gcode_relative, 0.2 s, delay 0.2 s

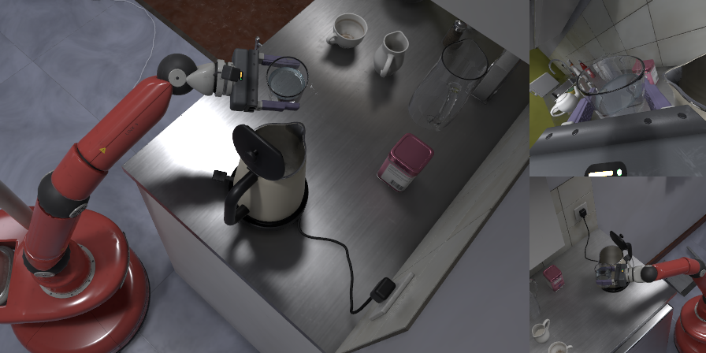R 676 176 1140, 99 -4 -12, -7 -96 -27, 76. Camera 538 -377 1935, 8 41 -91, 100 -6 6

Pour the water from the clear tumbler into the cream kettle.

G91 G1 X-4.6 Y-16.5 Z14.9 A5.7 B-1.0 C0.0 S65.9
